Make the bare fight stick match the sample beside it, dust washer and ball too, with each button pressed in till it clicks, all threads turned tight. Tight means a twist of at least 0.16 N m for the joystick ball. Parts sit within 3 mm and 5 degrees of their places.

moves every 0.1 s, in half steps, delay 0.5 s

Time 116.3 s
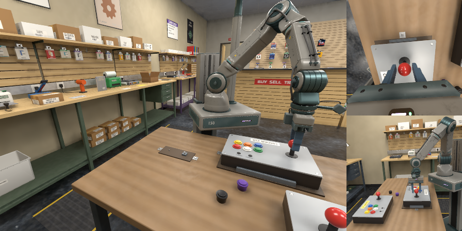C518 R605573377500600500462500407043e613453439

R500500500500380500500
R500498500498380500500
R500500498498382500500
R498500500500382502500
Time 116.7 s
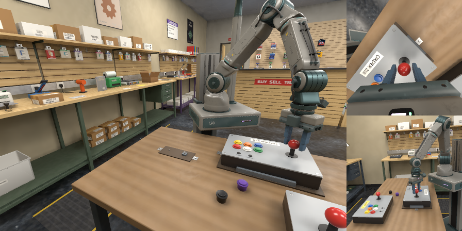C518 R605573377500600500543500410043e604448435

R500500500500380502500
R500498500500380500500
R498500500500380500500
R498500500500382500500
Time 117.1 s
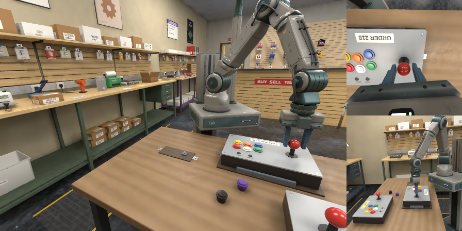C518 R605573377500600500596500471043e597446432

R500500502498380500500
R500498500498380500500
R500500500500380500500
R500500500500382500500
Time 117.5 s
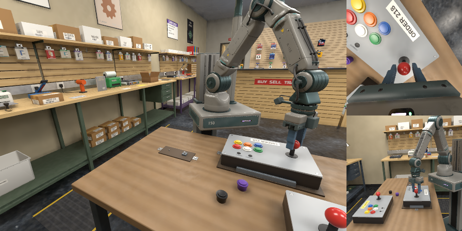C518 R605573377500600500585500552043e590445429

R500500500500382500500
R498500500498380500500
R500500500498380500500e471504488
R500500500500382500500
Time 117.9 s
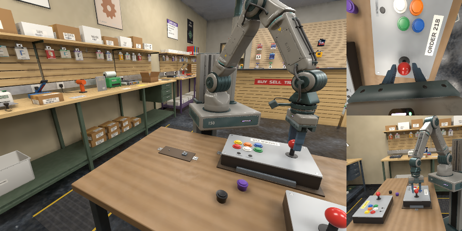C518 R605573377500600500519500598043e582445426

R500500500500382502500
R498500500500380500500
R498500500500384500500
R500500500500400500500
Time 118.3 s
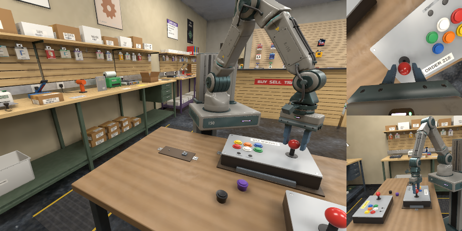C518 R605573377500600500440500580043e575446422

R500500500498424500500
R500500500500458500500
hold
R500500500500498500500
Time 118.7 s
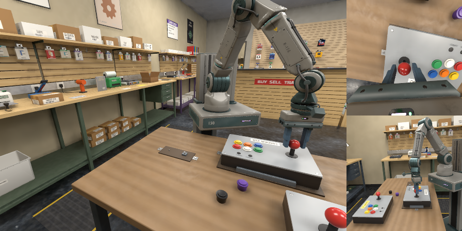C518 R605573377500600500400500510043e568447419

hold
R500500500500500500486
R500500500
hold
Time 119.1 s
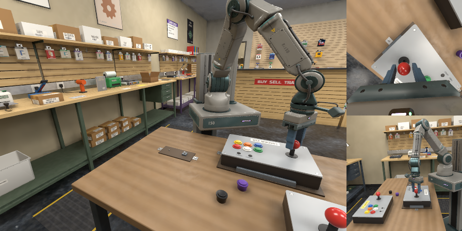C518 R605573377500600500410500456043e563448417

hold
hold
hold
R500500500500534498500
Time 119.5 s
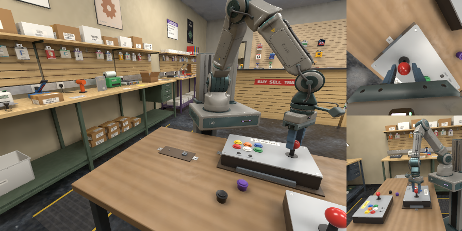C518 R605573377500600500411500455034e563449417

R500500500500568498500
R500500500500598500500
R500500500500612500500
R500500500500618500500
R500500500502620500500e543492517
R500500500502620498500
